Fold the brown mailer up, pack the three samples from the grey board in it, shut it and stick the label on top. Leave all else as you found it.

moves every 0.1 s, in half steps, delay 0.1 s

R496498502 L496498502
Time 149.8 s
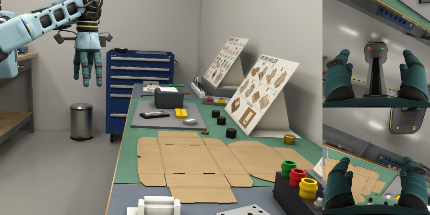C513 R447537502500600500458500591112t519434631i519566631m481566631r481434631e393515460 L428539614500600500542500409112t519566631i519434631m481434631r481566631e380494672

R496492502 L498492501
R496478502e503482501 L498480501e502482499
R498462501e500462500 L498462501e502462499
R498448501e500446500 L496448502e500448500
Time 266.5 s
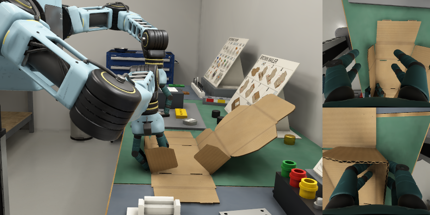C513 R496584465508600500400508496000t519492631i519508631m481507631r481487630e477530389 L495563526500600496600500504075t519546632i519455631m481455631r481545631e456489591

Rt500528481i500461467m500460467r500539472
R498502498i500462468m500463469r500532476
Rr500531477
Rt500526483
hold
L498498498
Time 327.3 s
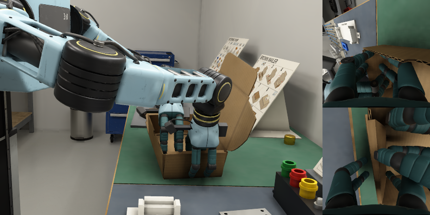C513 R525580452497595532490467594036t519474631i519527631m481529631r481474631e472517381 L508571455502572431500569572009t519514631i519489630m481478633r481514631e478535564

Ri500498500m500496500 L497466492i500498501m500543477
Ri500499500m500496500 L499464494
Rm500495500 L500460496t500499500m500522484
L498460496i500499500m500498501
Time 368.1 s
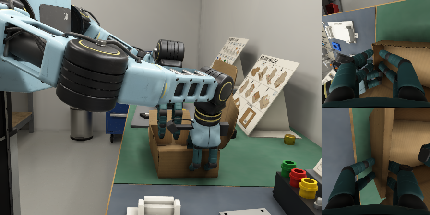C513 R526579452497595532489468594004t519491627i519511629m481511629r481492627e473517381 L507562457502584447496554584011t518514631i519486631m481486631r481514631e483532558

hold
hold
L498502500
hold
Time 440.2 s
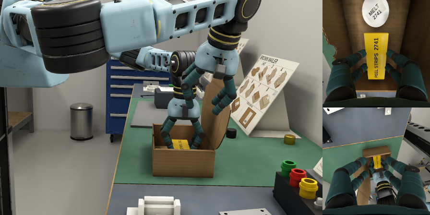C513 R523536432485592536402483503039t518472631i519528631m481528631r481473632e467502373 L516576472500600500600500502039t519527631i519472631m481473631r481528631e478521539

Lt500501500i500499500m500499500r500501500
Lt500503500i500497500m500497500r500503500
Lt500505500i500495500m500495500r500505500
Lt500510500i500490500m500490500r500510500
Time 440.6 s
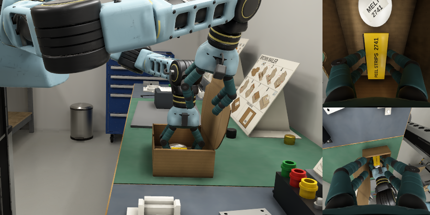C513 R523536432485592536402483503039t518472631i519528631m481528631r481473632e467502373 L516581472500600500600500502044t519530631i519470631m481470631r481530631e478523539

Lt500508500i500492500m500492500r500508500
Lt500504500i500495500r500505500
Lm500498500
hold
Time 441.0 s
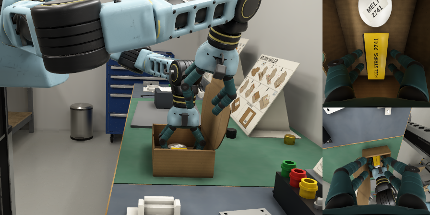C513 R523536432485592536402483503039t518472631i519528631m481528631r481473632e467502373 L516581472500600500600500502060t519538631i519462631m481462631r481538631e478523539

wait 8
L498498504
hold
hold
hold
L496476501
L496452501
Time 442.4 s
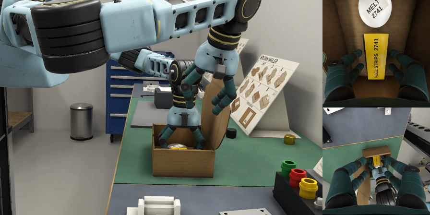C513 R523536432485592536402483503039t518472631i519528631m481528631r481473632e467502373 L516580472500600500600500502060t519538631i519462631m481462631r481538631e478523540

L498424502
L498406502
L498394502
L498392502
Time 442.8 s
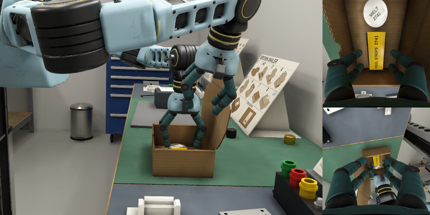C513 R523536432485592536402482503039t518472631i519528631m481528631r481473632e467502373 L516569472500600500600500502060t519538631i519462631m481462631r481538631e479519540

L496420503e507474495
Le503488494
hold
L498494502
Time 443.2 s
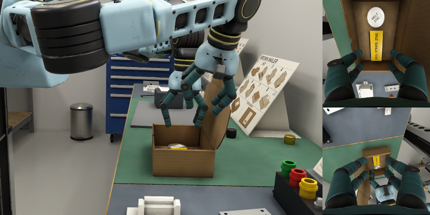C513 R523536432485592536402483503039t518472631i519528631m481528631r481473632e467502373 L515557473500600500600500502060t519538631i519462631m481462631r481538631e481514540

hold
hold
R498494502 L498494502
R498480502e502484502 L498482502e501482496
R498464502e502466502 L498466502e501464496
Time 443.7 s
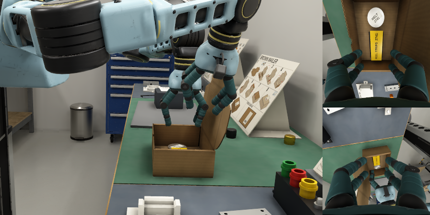C513 R523535432485592536402482503039t518472631i519528631m481528631r481473632e468502373 L516556472500600500600500502060t519538631i519462631m481462631r481538631e481513540

R498454502e502454500 L498454502e501452496
R496456501e502456500 L496456501e500454498
R496468501e502470502 L496470501e500468498
Le498486498
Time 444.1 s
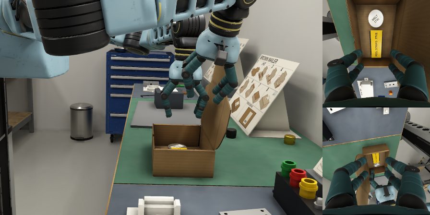C513 R523528432485592536402483503039t518472631i519528631m481528631r481473632e467495373 L515550472500600500600500502060t519538631i519462631m481462631r481538631e481506540

L498494502
hold
hold
hold
B498498497
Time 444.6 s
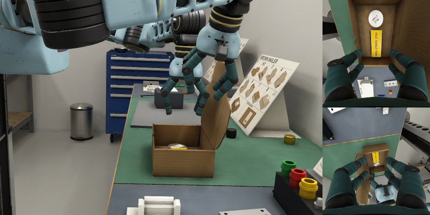C513 R523528432485592536402482503039t518472631i519528631m481528631r481473632e467494373 L516549472500600500600500502060t519538631i519462631m481462631r481538631e481506540

B489492488
B477484475
R491498495 B470479467
B473481470
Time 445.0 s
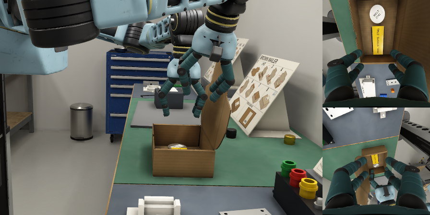C513 R516528423486592536402482508039t518472631i519528631m481528631r481473632e453494363 L511550464499600499600501497060t519538631i519462631m481462631r481538631e477506529

B484488483
hold
L517504523498498502500
hold
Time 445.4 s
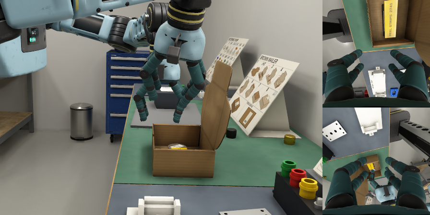C513 R505527411489592537402483512039t518472631i519528631m481528631r481473632e447494359 L502549452501600500600500493060t519538631i519462631m481462631r481538631e475506524

hold
hold
hold
hold
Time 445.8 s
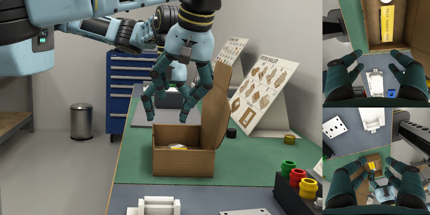C513 R508528413488592537402482512039t518472631i519528631m481528631r481473632e447494358 L504549454500600500600500494060t519538631i519462631m481462631r481538631e475506524

hold
hold
hold
hold
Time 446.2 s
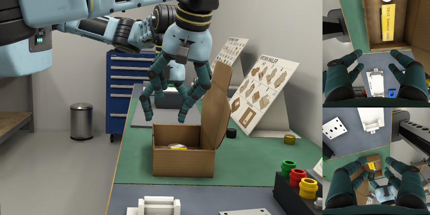C513 R507528412488592537402482512039t518472631i519528631m481528631r481473632e447494359 L504549454500600500600500494060t519538631i519462631m481462631r481538631e475506524

L494498498
hold
R511500514 L499494518t500490500i500510500m500509500r500490500
R540504542 L504480554498498500500t500497500i500505500m500505500r500495500
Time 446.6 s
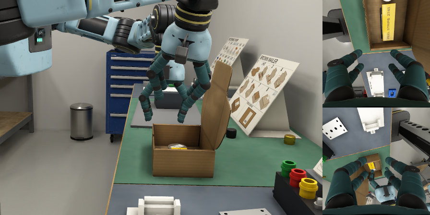C513 R507528412488592537402483512039t518472631i519528631m481528631r481473632e447494359 L503549453500600500600500494059t519538631i519462631m481462631r481538631e475506524

R570506567 L507466590496498502500t500498500i500502500m500502500r500498500e513484589
R591508587 L510456616494496502500t500495500i500505500m500505500r500495500e512472615
R598508596498502498500 L511454627492494504500t500495500e505460626
R600508596 L513454627490492506500t500495500m500505500
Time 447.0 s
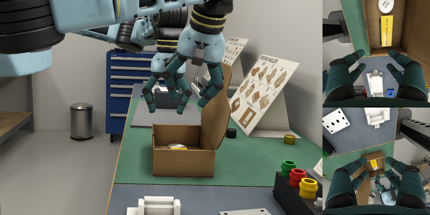C513 R518529421487592537402482512039t518472631i519528631m481528631r481473632e460495369 L505544466500600498600500495046t519531631i519469631m481468631r481532631e476503540

R601508594 L519456625486490507500t500495499i500507499m500508499r500493499
R601508594 L527460625482486509500t500499500i500501500m500502500r500499500
R589508585 L533464625478484511500
R560506560 L539468628476480511500
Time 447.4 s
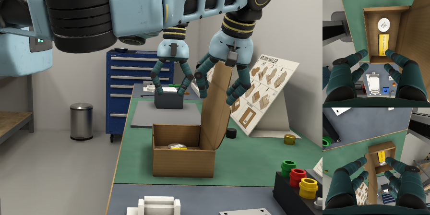C513 R532530434487592537402482512039t518472631i519528631m481528631r481473632e471495382 L508538483497600491600503500037t519526631i519474631m481474631r481526631e474501554

L547470624474480511500r500501500
R508498510 L556474614476480511500
R498498500500502498500 L566478603478482509500
L581484591480486509500
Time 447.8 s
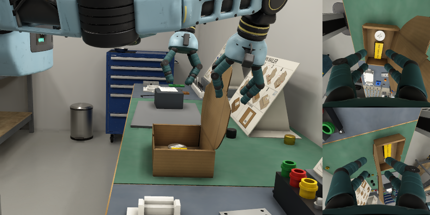C513 R540531442488592536402482512039t518472631i519528631m481528631r481473632e477494392 L515534502493597476599510510039t519528631i519472631m481473631r481528631e468501569

L593488582484488507500
L605494574486490505500
L596496560490490504500
L565498538
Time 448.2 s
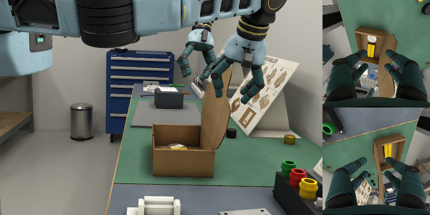C513 R540531442489592536402483513039t518472631i519528631m481528631r481473632e477494392 L531531517490593464597517516039t519528631i519472631m481473631r481528631e470498567

L531498517
hold
hold
L498498500500500498500
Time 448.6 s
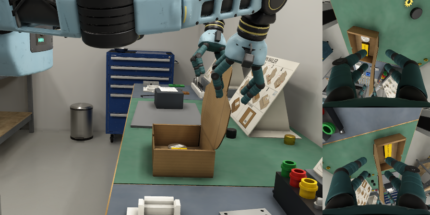C513 R540531442489592537402483513039t518472631i519528631m481528631r481473632e476494391 L538531521490592462597518518039t519528631i519472631m481473631r481528631e471497565

hold
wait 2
R496498502
L494500498
hold
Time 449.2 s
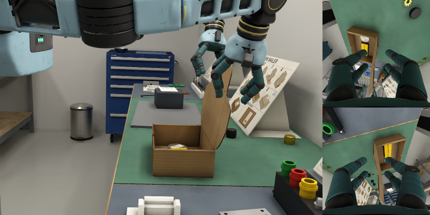C513 R540531442489592537402483513039t518472631i519528631m481528631r481473632e477494392 L538531521491592462597517518039t519528631i519472631m481473631r481528631e471497565

R498498502
hold
hold
hold
R496506504500496498500t500504500i500497500m500497500r500503500 L496506496t500497500i500503500m500503500r500497500
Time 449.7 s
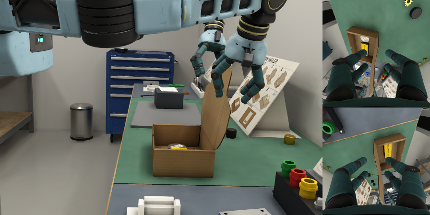C513 R540531442489592537402483513039t518472631i519528631m481528631r481473632e477494392 L538531521491592462597517518039t519528631i519472631m481473631r481528631e471497565

R498516506502492498500t500505499i500492498m500492498r500508498 L494514492500498498500t500497499i500505499m500506499r500495499
R498526510502490498500t500503500i500497500m500497500r500503500 L492524488t500490497i500516496m500516495r500484496
R498530512502490498500t500507498i500489497m500490497r500511497 L492530488t500497499i500505499m500505499r500495499
R495534514t500503500i500498500m500498500r500502500 L492534488500498498500t500488497i500517495m500517494r500483495
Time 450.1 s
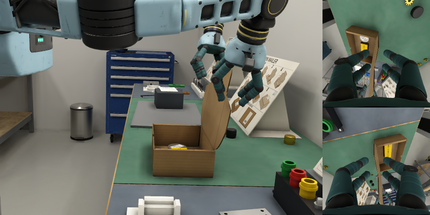C513 R540534444488592537402484508028t518477631i519522630m481522630r481479631e477495393 L537534519492592462597516519022t519520629i519482629m481483629r481518629e471499565

R493538516t500506498i500490497m500490497r500510497 L493538486t500499502i500500502m500500502r500499502
R491542516t500502501i500499501m500499501r500501501 L493540484t500499502i500499502
R491540518t500505499i500493498m500493498r500508498 L493542482t500500501i500501501m500500501r500499501
R492530512500502500500t500514495i500481492m500481492r500520492 L493530486502498500500t500488496i500518493m500517493r500482493
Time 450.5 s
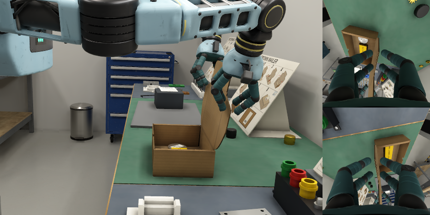C513 R540541446487592537402484507017t518483630i519516629m481516629r481485630e477498393 L537541517492592462597516519017t519518631i519485630m481485630r481515630e470502566

R494516508500504500500t500503501i500499502m500499502r500502502 L494518492502494500500t500496500i500503501m500502501r500497501
R494506502500506500500t500500502i500503503m500505503r500498503 L494506498502492500500t500501502i500500503m500499503r500500503
R494502500498508500500t500499501i500501502m500499501r500501501 L494502500500492500500t500502501i500497502m500498501r500501501
R496500500498508500500t500514493i500479489m500478489r500522488 L494498500500492500500t500487494i500518490m500519490r500481490
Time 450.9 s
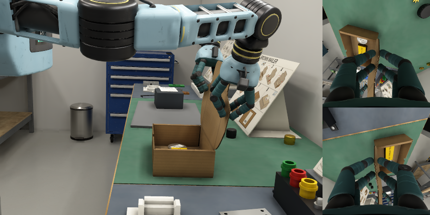C513 R539543447488592537402484510008t518487630i519511630m481513630r481490630e476499393 L536543516493593463596516523008t519514631i519490631m481489630r481510631e470503566

R494498500498510500500t500525485i500464475m500463475r500535474 L494498500502490500500t500475486i500534476m500534477r500466476
R490496500496522500500t500496502i500505503m500504502r500496502 L490496498504480500500t500474484i500535472m500537471r500465472
R486496499494534500500t500506498i500491496m500488494r500512494 L486496497506468500500t500476486i500532475m500536472
R482496501494544500500t500517491i500476484m500473482r500527482 L484494497506458500500i500531475
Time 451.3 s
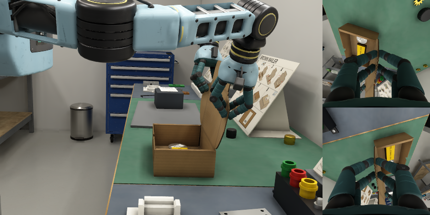C513 R538543447492593536403484520000t518490629i519505628m481509629r481494629e475499390 L536543516497593464594515532000t519509628i519497627m481493628r481505628e468504568

R480496503492548500500t500525485i500467474m500464473r500535472 L482496495506454500500
R480496503492548500500i500469475m500464473 L482496495508454500500
R482496505492548500500t500523486r500533473 L482496495508454500500
R484496505492548500500 L484496493508452500500
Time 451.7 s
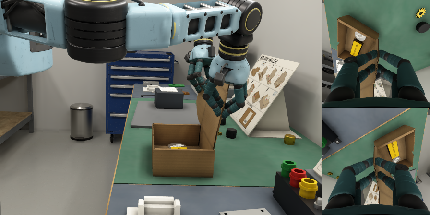C513 R536543447500594533410486542000t518491628i519504628m481508629r481496628e473499386 L534543515504594467585514552000t519509628i519497627m481493628r481505628e466504571

R484496505492550500500 L484496493508452500500
R484496507492550500500t501523486 L486496491508452500500
R484496507492550500500 L486496491508452500500
R486496507492550500500 L486496489506452500500
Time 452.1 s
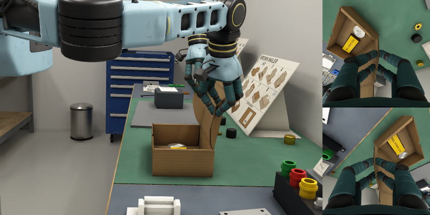C513 R534542448509596528425488565000t518491628i519504628m481508629r481496628e472499383 L532542514512596474568511572000t519509628i519497627m481493629r481505628e465504574

R486496509492550500500 L486496489506452500500
R486496511492550500500 L488496490506452500500
R486496511492550500500 L488496490508452500500
R488496512492550500500 L490496488508452502500
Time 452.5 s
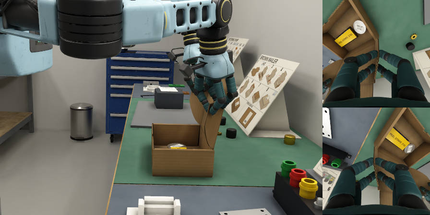C513 R532542450516597519447492585000t519491628i519504628m481508629r481496628e472498383 L530542512519597482545508589000t519509628i519497627m481493629r481505628e465504574

R490498512492550500500 L490498488508454502500
R489498514492550500500 L491498486508452500500
R491498514492550500500 L490498488508452500500
R491498514492550500500 L493498486508452500500
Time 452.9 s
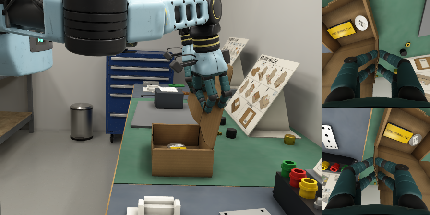C513 R531542452520597511469496595000t519491628i519504628m481508629r481496628e473497385 L529542510521597491524504597000t519509628i519497627m481493629r481505628e467504571

R493496514492550500500 L495496486506452500500
R493498516492550500500 L495496486508452500500
R495498516492548498500 L495498486506454500500
R496498510494536498500 L496498490506466500500
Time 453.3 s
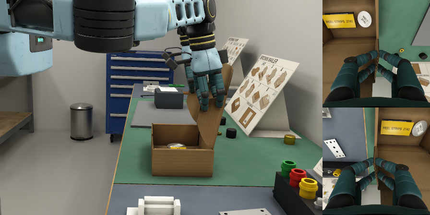C513 R531542454522598501495500600000t519491628i519504628m481508629r481496628e475496390 L529542508522598500498500600000t519509628i519497627m481493629r481505628e469503567

R496498504498518500500t500518490i500476483m500471481r500526481 L496498496502484500500t500482490i500525482m500529480r500473481
R498498498502496500500t500506497i500491495m500489495r500510495 L498498504500504500500t500494497i500509495m500511495r500490495
R498498492504480500500t500499500i500501500m500501500r500499500e495494486 L500498510496520500500t500501500i500499500m500499500r500501500
R501500486506468500500t500497500i500503500m500503500r500497500 L501498514494530500500t500503500i500497500m500497500r500503500
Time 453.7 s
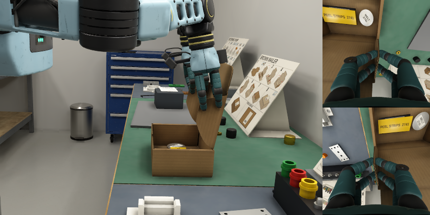C513 R531542454522598498502501600000t518490629i519505628m481510629r481495629e476496392 L529542508522598503492499600000t519511629i519496628m481491629r481506629e470503565

R501500484506464500500t500496500i500505500m500504500r500495500 L501498516494536500500t500504500i500495500m500496500r500505500
R503498484506462500500t500491501i500513502m500509501r500487501 L499498514494538500500t500508501i500487502m500491501r500512501
R503498484508462500500t500490502m500510502r500488502 L499500514494538500500t500509502i500487503m500490502r500511502
R501500484510462502500t500490502i500510503m500507502r500490502 L497500514490538502500t500509502i500490503m500493502r500509502
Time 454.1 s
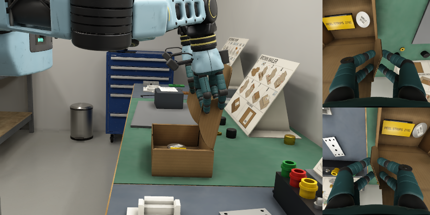C513 R531542452521598505485498599015t518482630i519512629m481516630r481487629e475496388 L529542510522597496509502600014t519519630i519488629m481485630r481514629e468503569

R497500482514464507500t500493501m500503501 L495500518486536505500t500507501i500494502
R491502482518466511500t500499500i500503501 L491500520482536509500t500504500m500499500
R489500480521466515500t500502500i500502500 L489502522477534513500t500499500i500498500m500499500
R487502479523466517500t500505500 L485502521475534515500t500496500r500501500
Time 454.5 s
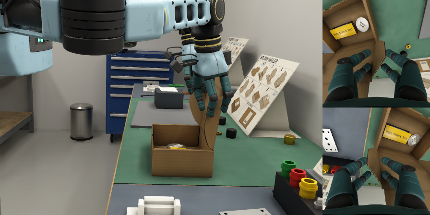C513 R530542450514597518464488592028t518475631i519520631m481521631r481480631e472497383 L528542513516597483531512594030t519526631i519480631m481480631r481520631e465504574

R487502477523466517500i500501500 L485502521475534517500t500495500i500499500
R485502477523466517500 L485502521475534517500t500496500
R487502479523468517500 L485502519475532517500
R489500486518476513500 L487500514482524511500
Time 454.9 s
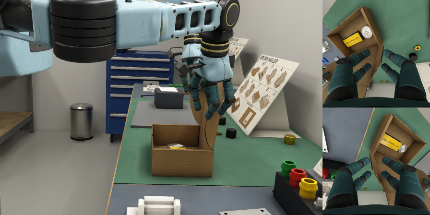C513 R529542447502595530451475583025t518479631i519520631m481521631r481480631e470499380 L526543515504595469544526586025t519521631i519480631m481479631r481520631e463506576

hold
hold
hold
hold
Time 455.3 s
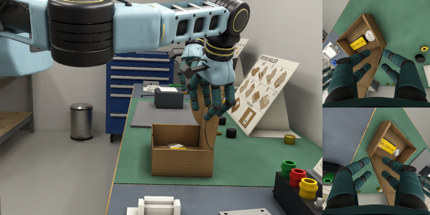C513 R528542446495593536445467577025t518479631i519520631m481521631r481480631e469500380 L525543516497593463550533580025t519521631i519480631m481479631r481520631e462507576

hold
R498500500t500505500i500496500m500495500r500504500 L498500502t500495500i500505500m500505500r500496500
R496500500 L498500502500502500500
R496500500500498498500t500505500i500496500m500495500r500504500 L496500504500502498500t500495500i500505500m500505500r500496500
R494500500t500505500i500496500m500495500r500504500 Lt500495500i500505500m500505500r500496500
R496500498500496498500t500505500i500496500m500495500r500504500 L494500504500502498500t500495500i500505500m500505500r500496500
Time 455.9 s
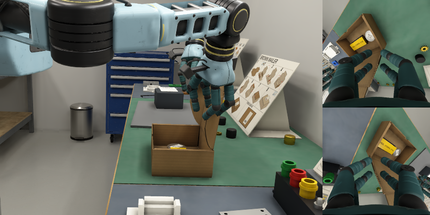C513 R527543446495593536445468577016t518485631i519517631m481516631r481484631e469500379 L525543517497593463551533580015t519515631i519484631m481484631r481517631e462507577

R496500498t500505500i500496500m500495500r500504500 L496500504500504498500t500495500i500505500m500505500r500496500
R496500498502498498500t500505500i500496500m500495500r500504500 L496500504498504498500t500495500i500505500m500505500r500496500
R494500502t500505500i500496500m500495500r500504500 L496500502t500495500i500505500m500505500r500496500
R488498508498508500500t500505500i500496500m500495500r500504500 L490498494502492500500t500495500i500505500m500505500r500496500
